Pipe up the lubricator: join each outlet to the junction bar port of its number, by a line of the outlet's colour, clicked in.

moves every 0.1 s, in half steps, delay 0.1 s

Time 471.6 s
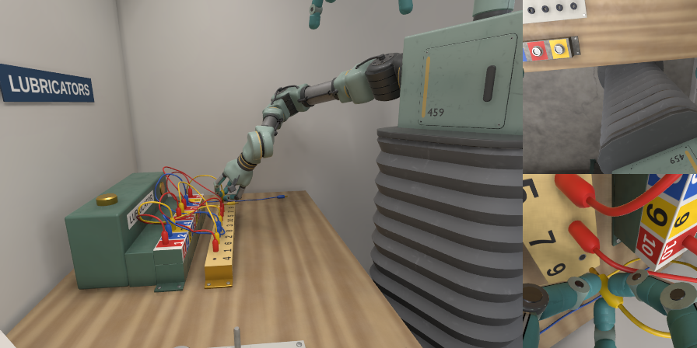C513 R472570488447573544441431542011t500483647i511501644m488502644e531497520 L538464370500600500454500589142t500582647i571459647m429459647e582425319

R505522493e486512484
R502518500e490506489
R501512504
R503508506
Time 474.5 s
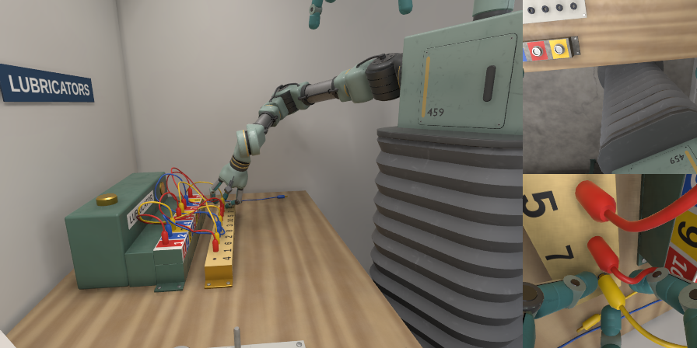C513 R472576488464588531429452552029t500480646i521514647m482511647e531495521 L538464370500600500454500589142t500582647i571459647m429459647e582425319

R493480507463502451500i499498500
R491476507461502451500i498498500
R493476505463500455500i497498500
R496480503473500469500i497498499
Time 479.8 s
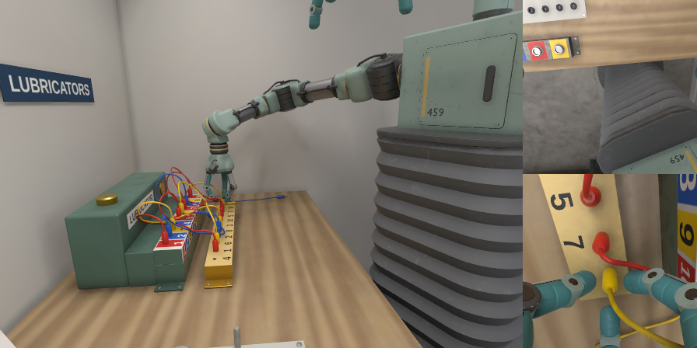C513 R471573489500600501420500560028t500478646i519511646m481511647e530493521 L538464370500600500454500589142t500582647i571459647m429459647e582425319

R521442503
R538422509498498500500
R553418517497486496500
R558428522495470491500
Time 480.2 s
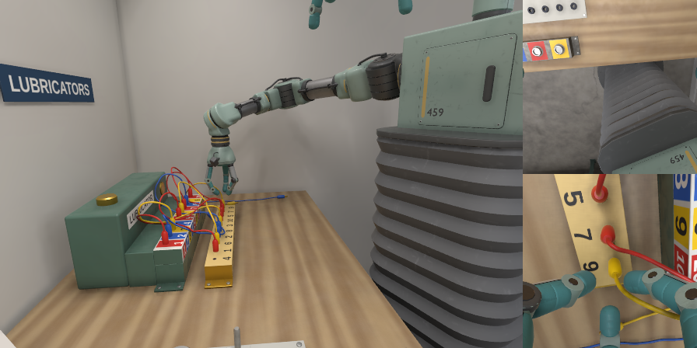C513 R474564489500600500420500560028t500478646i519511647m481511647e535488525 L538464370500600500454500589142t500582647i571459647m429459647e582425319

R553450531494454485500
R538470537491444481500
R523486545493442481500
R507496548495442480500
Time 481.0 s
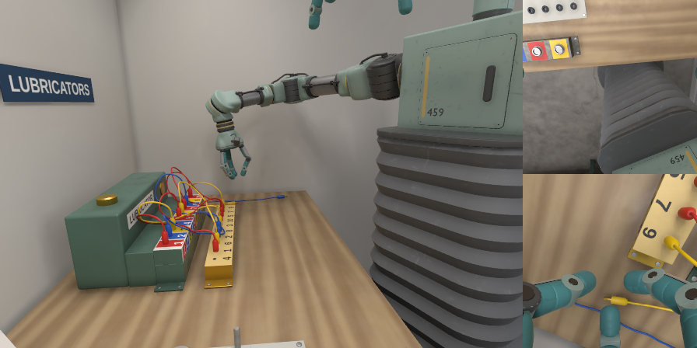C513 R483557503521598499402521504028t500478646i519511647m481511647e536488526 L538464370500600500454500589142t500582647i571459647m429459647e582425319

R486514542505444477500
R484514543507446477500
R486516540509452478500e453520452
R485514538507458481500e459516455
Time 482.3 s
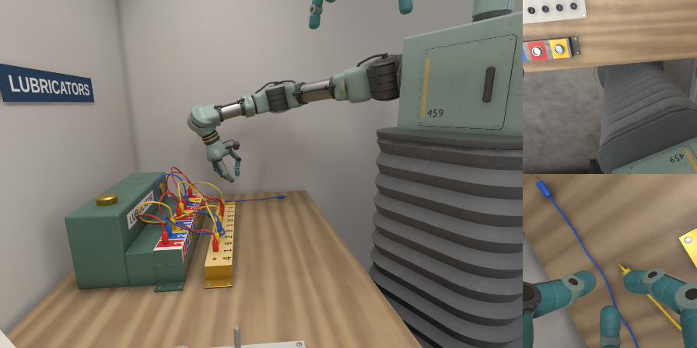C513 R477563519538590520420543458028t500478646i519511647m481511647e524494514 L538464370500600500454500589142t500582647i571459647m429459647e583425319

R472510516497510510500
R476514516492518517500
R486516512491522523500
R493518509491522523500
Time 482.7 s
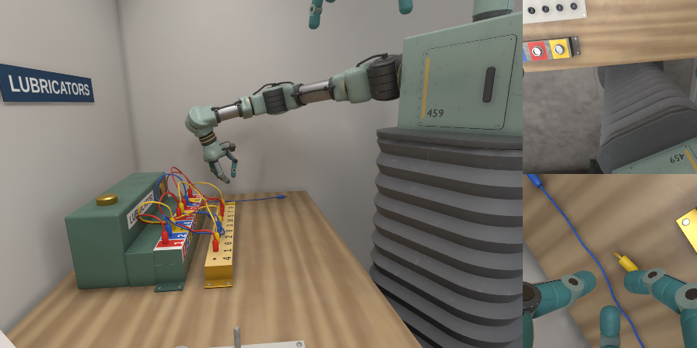C513 R472565521534593515415537462028t500478646i519511647m481511647e523495512 L538464370500600500454500589142t500582647i571459647m429459647e583425319

R499522506493516519500
R502526502496510513500
R502520500497506507500
hold
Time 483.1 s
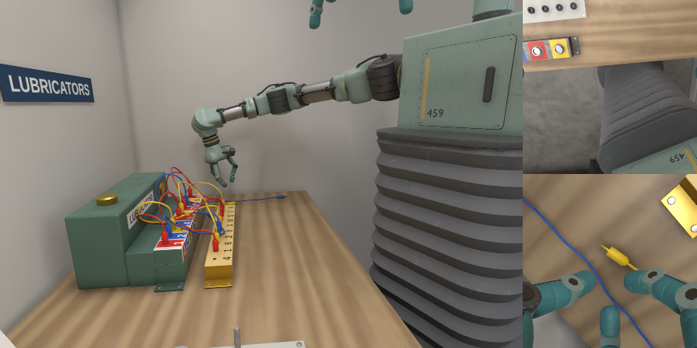C513 R471569523525596509409527469028t500478646i519511647m481511647e525495515 L538464370500600500454500589142t500582647i571459647m429459647e583425319

hold
hold
hold
hold
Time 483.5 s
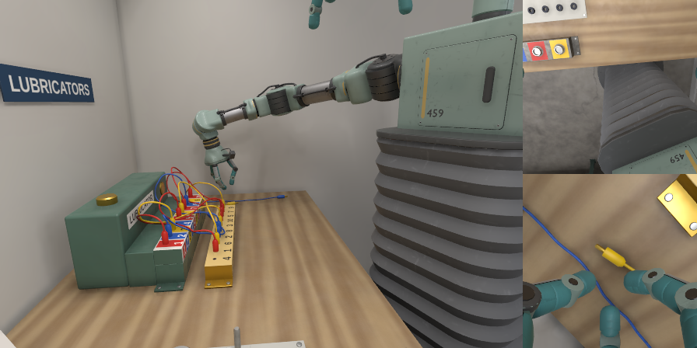C513 R471571522524597508408526470028t500478646i519511647m481511647e525496515 L538464370500600500454500589142t500582647i571459647m429459647e583425319

hold
hold
R506498499
hold
hold
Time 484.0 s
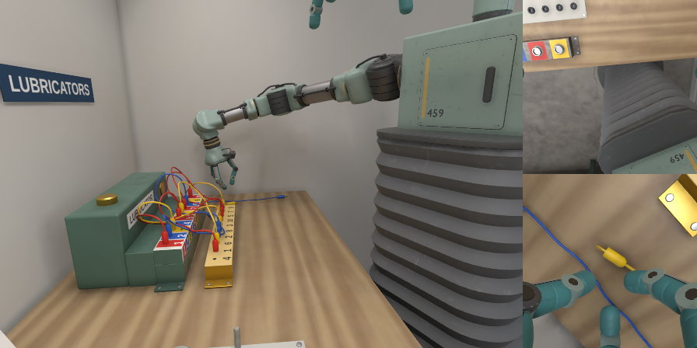C513 R471571522524597508408526470028t500478646i519511647m481511647e526496516 L538464370500600500454500589142t500582647i571459647m429459647e583425319

hold
R510510503
R519526503500502500500
R525540504
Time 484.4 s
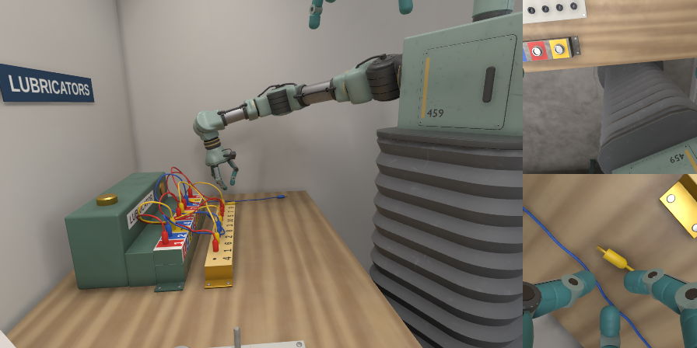C513 R472572523525597508408526470028t500478646i519511647m481511647e526496516 L538464370500600500454500589142t500582647i571459647m429459647e583425319

R527544504500504500500
R527544504
R525544504500504500500
R519542503
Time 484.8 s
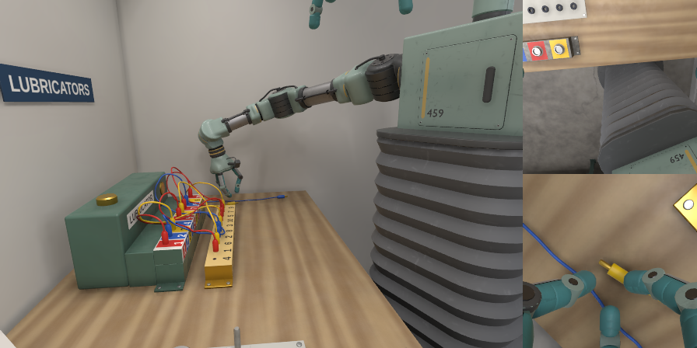C513 R476580524525596508408526472028t500478646i519511647m481511647e527498517 L538464370500600500454500589142t500582647i571459647m429459647e583425319

R510542501
R506536499
R504526499
R504512499
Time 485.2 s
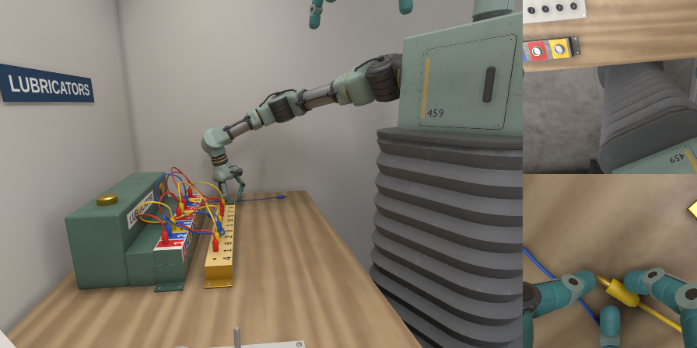C513 R477588524525596508407526473028t500478646i519511647m481511647e527501516 L538464370500600500454500589142t500582647i571459647m429459647e583425319

hold
hold
hold
Ri493496500m508496500
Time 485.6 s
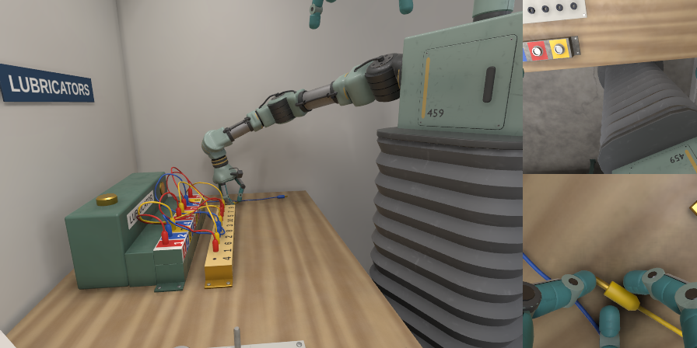C513 R477589524525597508407526473028t500478646i519511646m481511646e527502515 L538464370500600500454500589142t500582647i571459647m429459647e583425319

Ri491495501m509495501
Ri491495501m509495501
R504498499i490495500m510495500
Ri492496498m509497498
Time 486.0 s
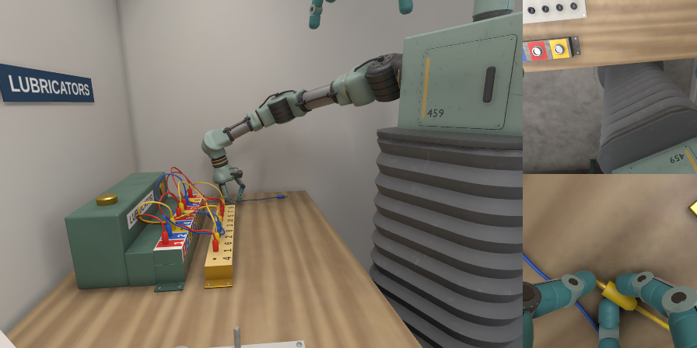C513 R477589524525597508407526473018t500478646i513506648m487506648e527502515 L538464370500600500454500589142t500582647i571459647m429459647e583425319

Ri493498496m509499496
Ri498504497m504503496
Ri503509498m499508498
Ri504512498m497511498
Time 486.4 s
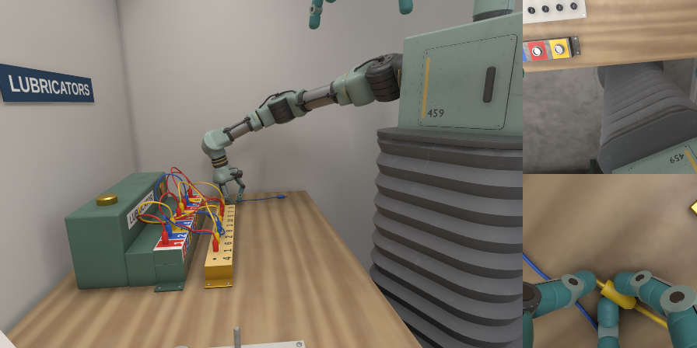C513 R477589524525597508407526473017t500478646i513506647m488506647e527502515 L538464370500600500454500589142t500582647i571459647m429459647e583425319

Ri503511498m497510498
Ri501507499m497506498
R502498498i500499501m498499500
Ri497490502m500493502
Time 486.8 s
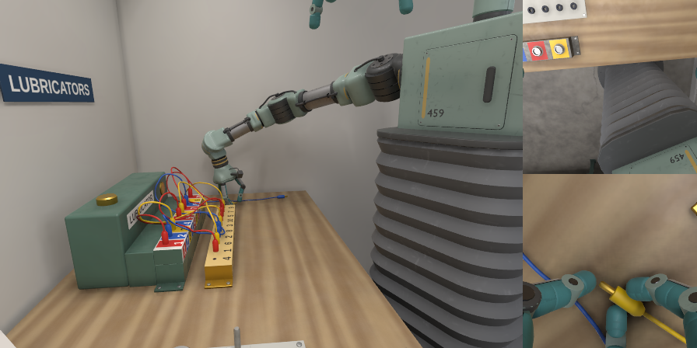C513 R477589524525597508407526473027t500478646i515515645m485515645e527503515 L538464370500600500454500589142t500582647i571459647m429459647e583425319

Ri497484501m501493502
Ri498482500m503492502
Ri498491500m504492501
Ri499503500m505493501
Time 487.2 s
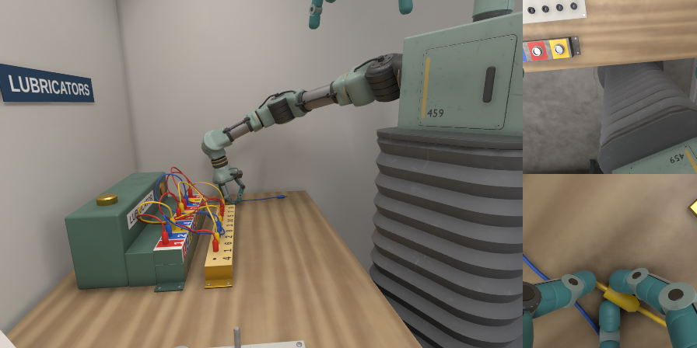C513 R477589524525597508407526473017t500478646i513497646m487505647e527503515 L538464370500600500454500589142t500582647i571459647m429459647e583425319

Ri500511500m504497500
Ri500519499m502501500
Ri501520498m501506498
Ri499519497m497511498
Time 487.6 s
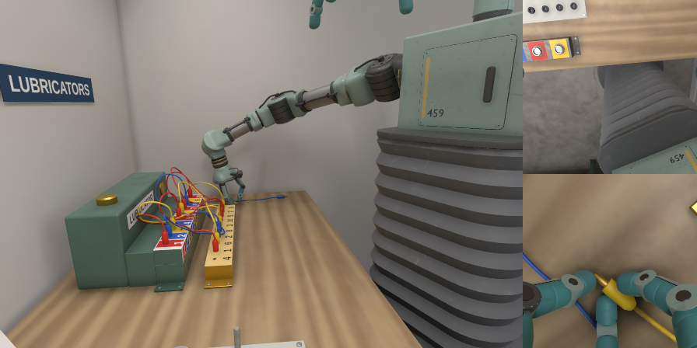C513 R477589524525597508407526473019t500478646i514513646m488505647e527503515 L538464370500600500454500589142t500582647i571459647m429459647e583425319

Ri499511499m495513499
Ri498499502m494511498
Ri497483502m495505500
Ri499480501m497497501
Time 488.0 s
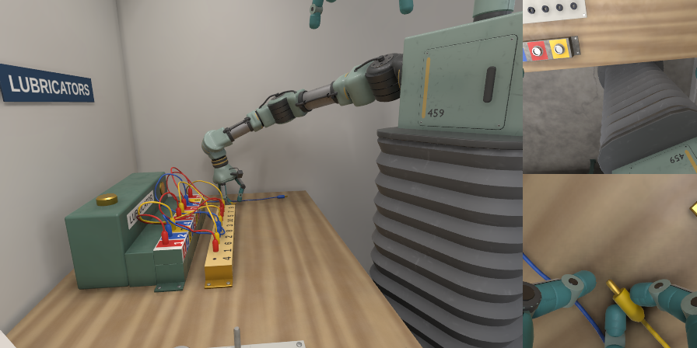C513 R477589524525597508407526473028t500478646i512516645m483517645e527502515 L538464370500600500454500589142t500582647i571459647m429459647e583425319

Ri499480500m502488502
R506498499i501491500m502483501
R516498502500494500500i501503501m502483500
R527496502500488500500i501508501m505487500
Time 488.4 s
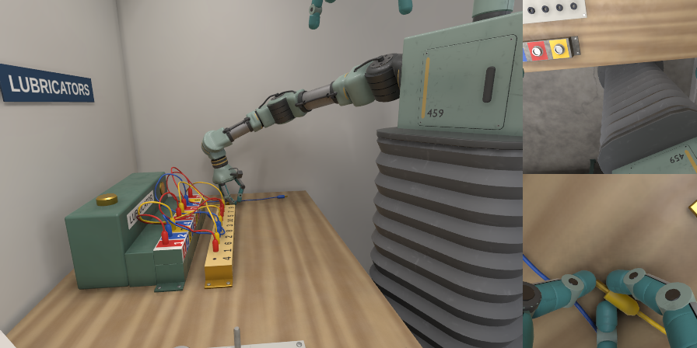C513 R477589524525597508407526473018t500478646i512499646m484503647e527503515 L538464370500600500454500589142t500582647i571459647m429459647e583425319

R535496503500484500500i501508500m504502500
R538494501500482500500i501506500m502509500
R538496501500482500500i502505500m500511500
R539496502500480500500i503504501
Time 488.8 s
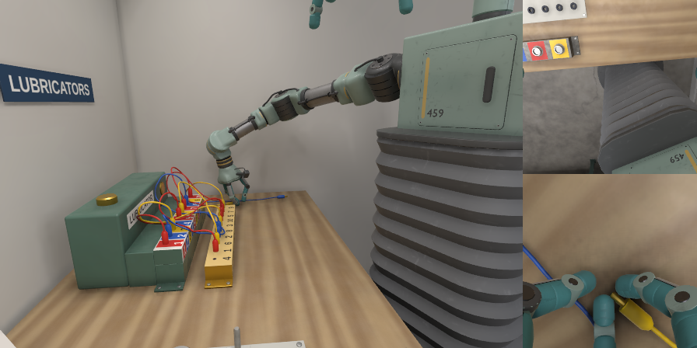C513 R482589524524596510410526465016t500478646i512508646m488503646e530500519 L538464370500600500454500589142t500582647i571459647m429459647e583425319

R539496502500480500500i502501501
R539498502500480500500i502499502
R541498502500482500500i502496502
R541498502500482500500i502495502
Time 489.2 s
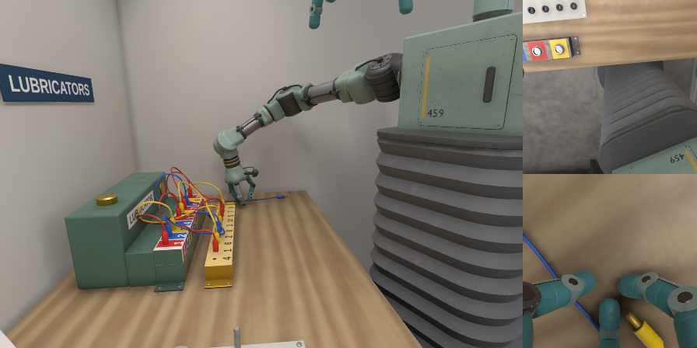C513 R488589525523597513415526454019t500478646i513509647m487507647e535496524 L538464370500600500454500589142t500582647i571459647m429459647e583425319

R541498502500482500500i503495502
R539498502500482500500i503498501
R539498502500482500500i502502500
R537498503500482500500i501507499
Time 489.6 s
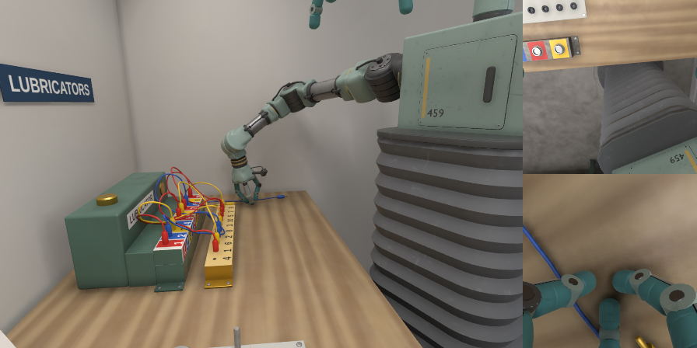C513 R495589525521597516421526445018t500478646i514504647m487507647e540492528 L538464370500600500454500589142t500582647i571459647m429459647e583425319

R529498502500486500500i500510498
Ri500510498m499501500
Rm498502500
Ri501501501
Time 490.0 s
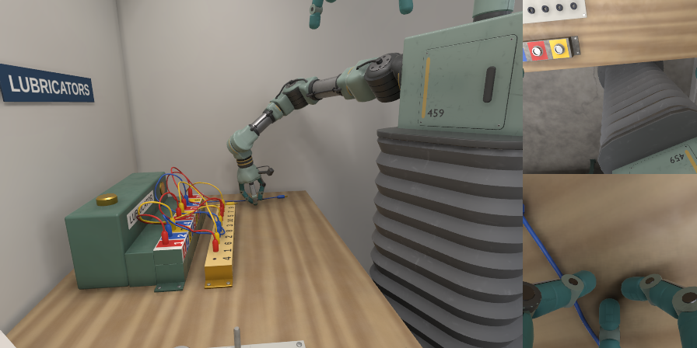C513 R498589526520597517424526440021t500478646i513513645m487507647e542490530 L538464370500600500454500589142t500582647i571459647m429459647e583425319

Ri502494502m498502500
Ri499495502
Ri500499500m501500500
Rt500499500i501504499m501499500
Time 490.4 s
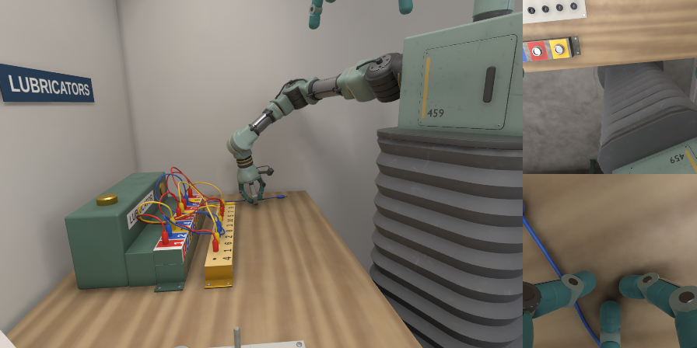C513 R498589525520597517424526440021t500478646i513510646m485509646e542490530 L538464370500600500454500589142t500582647i571459647m429459647e583425319

R504498499t500499500m500499500
Rt500501500i501504499m499500500
Rt500501500
Ri501502500
hold
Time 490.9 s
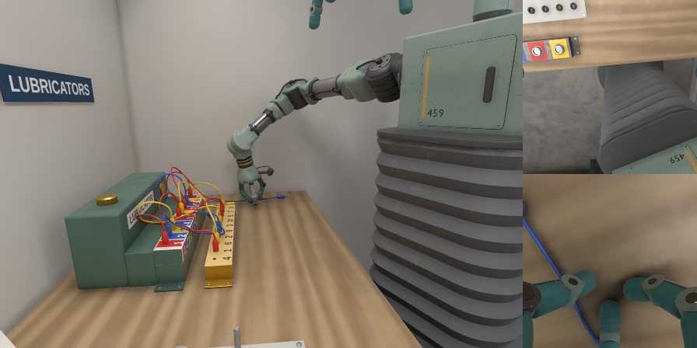C513 R498589525520597517424526440023t500478646i514515644m486508646e542490530 L538464370500600500454500589142t500582647i571459647m429459647e583425319

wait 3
R500498500
hold
Rm499501501
hold
hold
R502488498i501501501
R502476498
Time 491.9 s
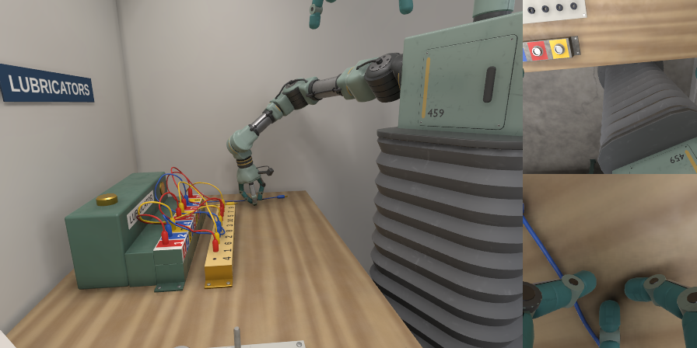C513 R498589526520597517424526440023t500478646i514515644m486508646e542490530 L538464370500600500454500589142t500582647i571459647m429459647e583425319

R493462497500506498500m498501501
R484454498500512498500i501498501m496502500
R463462495502522498500i502497501
R447474494502532498500i503496501
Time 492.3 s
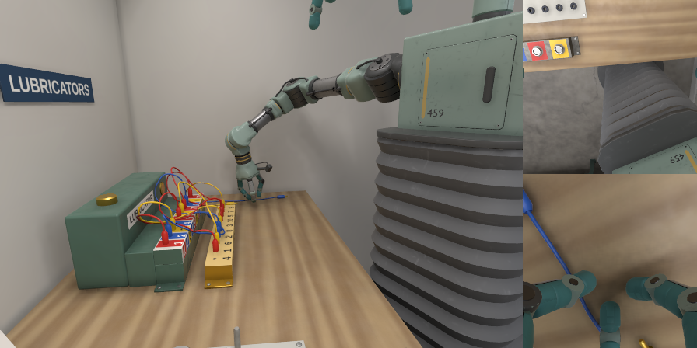C513 R497585525521596516423527442025t500478646i515515646m484509647e542489530 L538464370500600500454500589142t500582647i571459647m429459647e583425319

R432488490503538495500
R426494491503542495500
R426500491503540495500
R430508492501536496500i501500500
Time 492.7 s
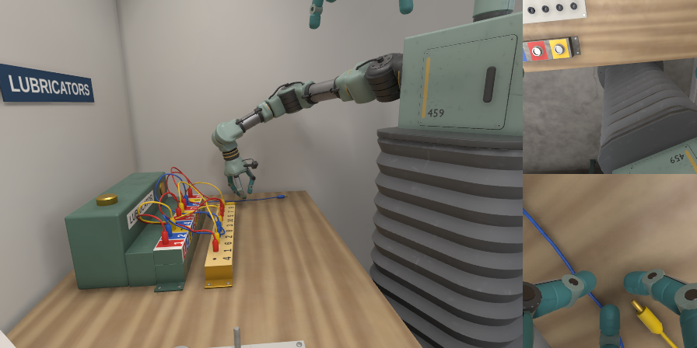C513 R485582524527596512413530461027t500478646i518511646m481511647e532497521 L538464370500600500454500589142t500582647i571459647m429459647e583425319

R450520493502526498500
R471532494
R490532497502506500500
R498528498
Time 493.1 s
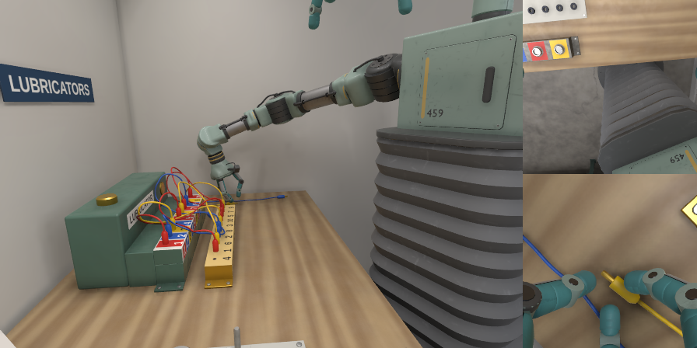C513 R476586523530595508408531475027t500478646i519511647m481511647e524505511 L538464370500600500454500589142t500582647i571459647m429459647e583425319

hold
R504506499
hold
Rm499501500
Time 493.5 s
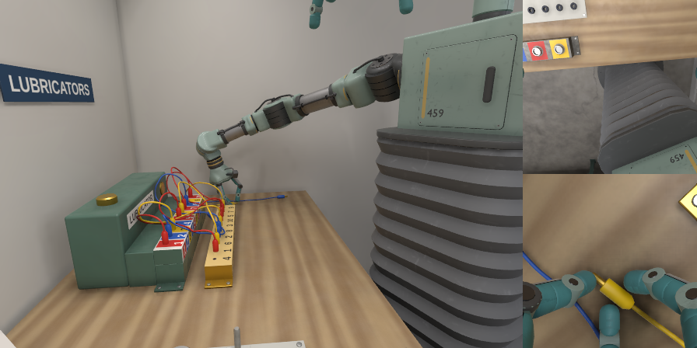C513 R475589523531595508408532475027t500478646i519511646m482510646e523507509 L538464370500600500454500589142t500582647i571459647m429459647e583425319

hold
Ri491495500m509495500
Ri491495501m510496501
Rm508497501
Ri500501502m500501502
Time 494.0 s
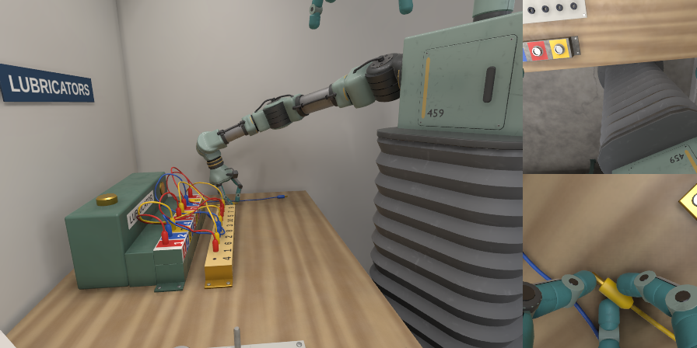C513 R475589523530595508408531475018t500478646i513507647m487506647e523507509 L538464370500600500454500589142t500582647i571459647m429459647e583425319

Ri501503502m498503502
Ri502503502m497504502
Ri503503502m496504502
Ri504503502m496503502
Ri505503502m495503502
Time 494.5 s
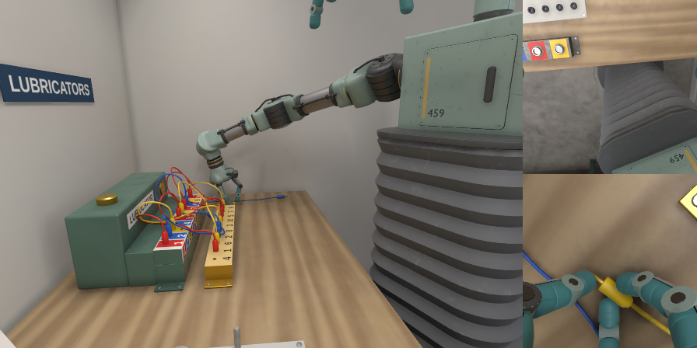C513 R475588523530595508408531475019t500478646i514507649m486507649e523507509 L538464370500600500454500589142t500582647i571459647m429459647e582425319

Ri506503502m494503502
Ri507504503m493503503
Ri507504503m492504503
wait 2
R506498499
R504494497
